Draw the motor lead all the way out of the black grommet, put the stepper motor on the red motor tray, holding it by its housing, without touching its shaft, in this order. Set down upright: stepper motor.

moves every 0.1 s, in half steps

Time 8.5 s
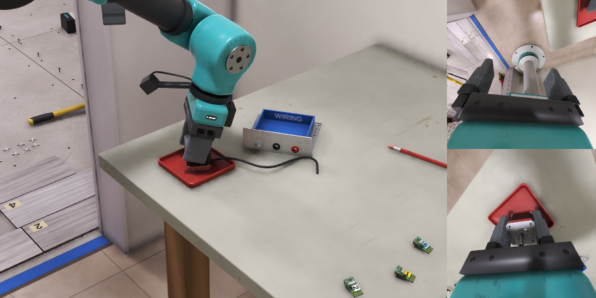C532 R487669519472596495483501599042 L451624564499600500510500401094

R500498500500500500500
hold
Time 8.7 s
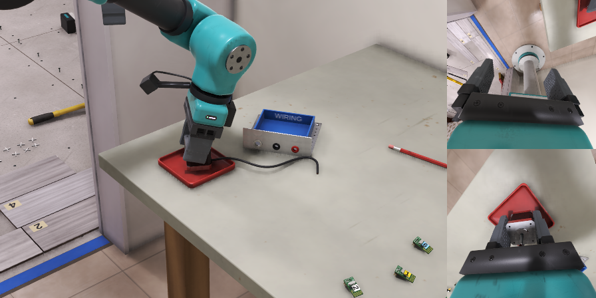C532 R487669519472596495483501599042 L451624564499600500510500401094

hold
hold
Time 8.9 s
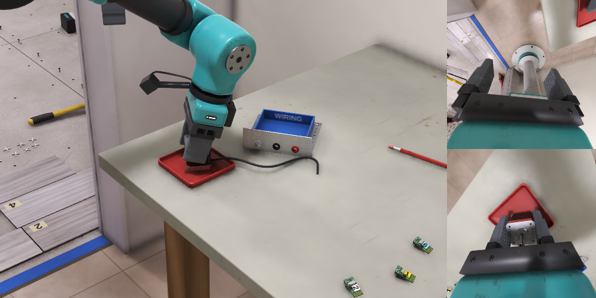C532 R487669519472596495483501599042 L451624564499600500510500401094

R500500500500500500540
R500500500500500500540
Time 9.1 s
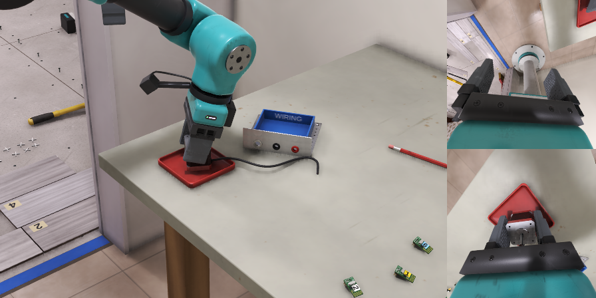C532 R487669519472596495483500599049 L451624564499600500510500401094

R500500500500500500540
R500500500500500500540
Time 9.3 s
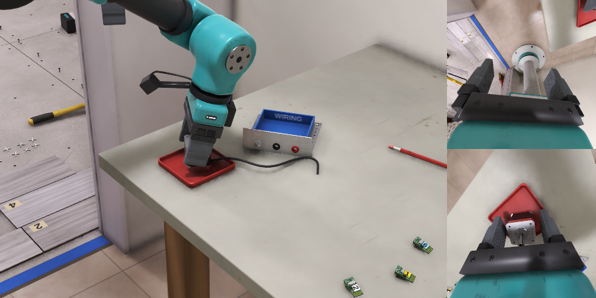C532 R487669519472596495483500599067 L451624564499600500510500401094

hold
hold
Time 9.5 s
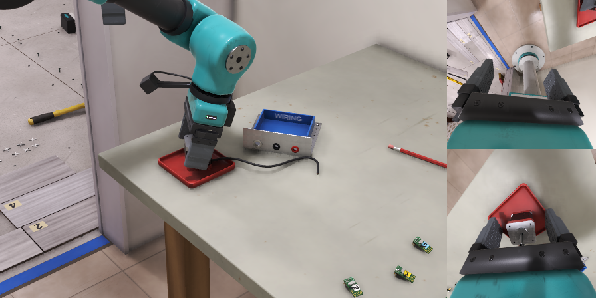C532 R487669519472596495483500599085 L451624564499600500510500401094

hold
hold
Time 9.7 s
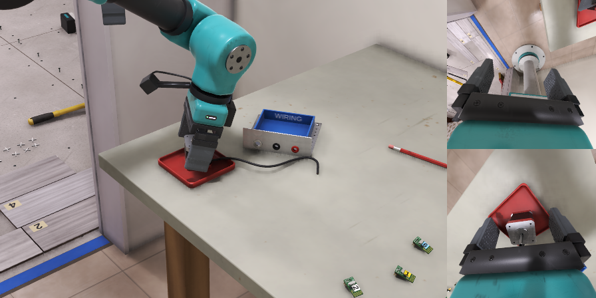C532 R487669519472596495483500599093 L451624564499600500510500401094

R500498500
R500478500502500498500
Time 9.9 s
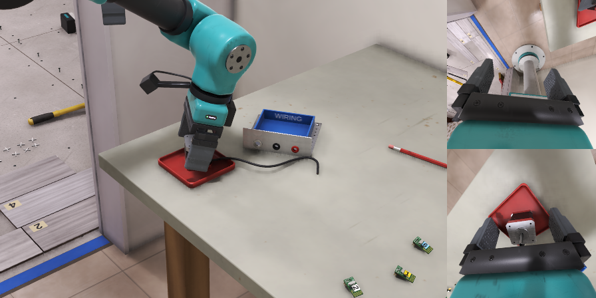C532 R487669519472596495483500599093 L451624564499600500510500401094

R500454500
R500428500
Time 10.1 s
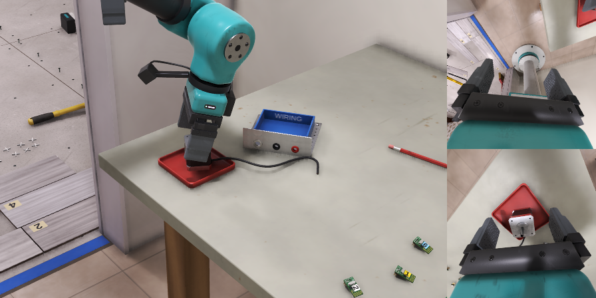C532 R487662519473596496483500599093 L451624564499600500510500401094

R500412498
R496406486
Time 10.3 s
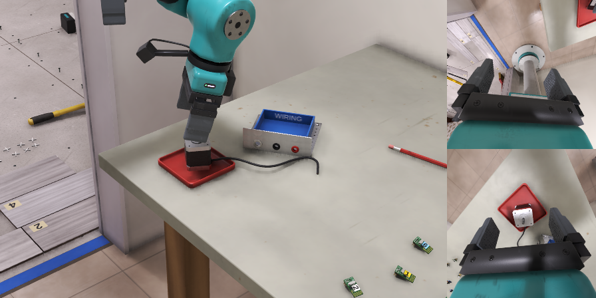C532 R487652519473596496483500599093 L451624564499600500510500401094

R492408473500500500500
R493424467
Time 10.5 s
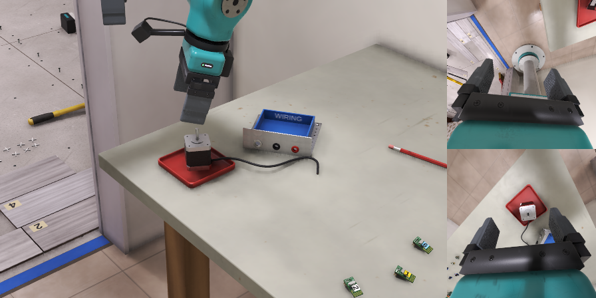C532 R486642515474596496483500599093 L451624564499600500510500401094

R493442467
R495470479
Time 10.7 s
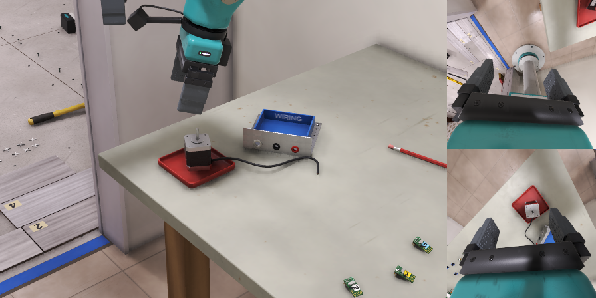C532 R486637512474596496483500599093 L451624564499600500510500401094

R497490492
R500500500
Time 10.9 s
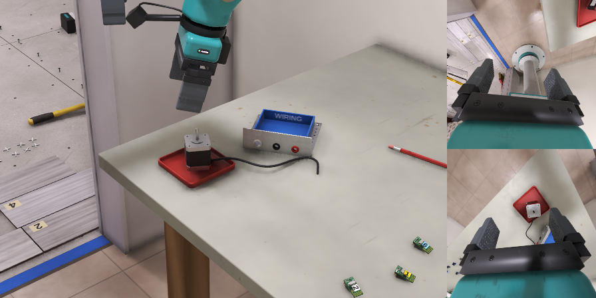C532 R485636512473596496483500599093 L451624564499600500510500401094

hold
hold
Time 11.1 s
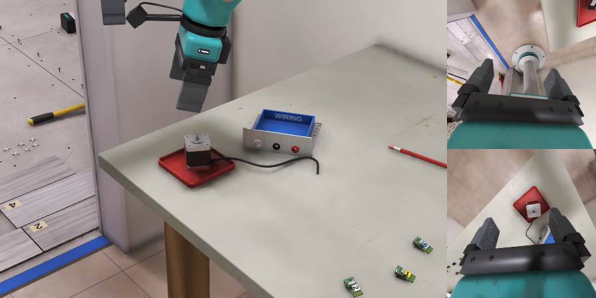C532 R486636512473596496483500599093 L451624564499600500510500401094

hold
hold
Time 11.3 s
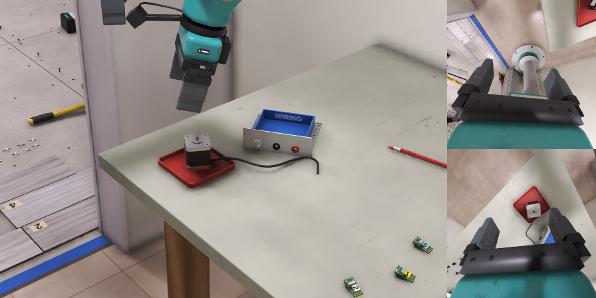C532 R486636512473596496483500599093 L451624564499600500510500401094

hold
hold
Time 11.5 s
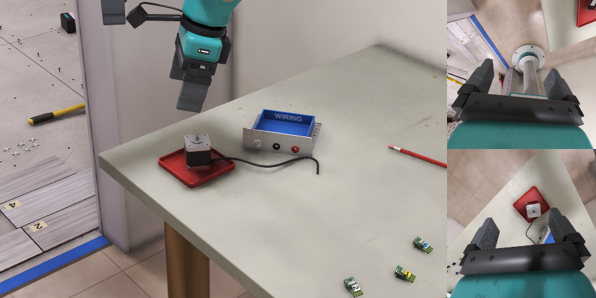C532 R486636512473596496483500599093 L451624564499600500510500401094

done
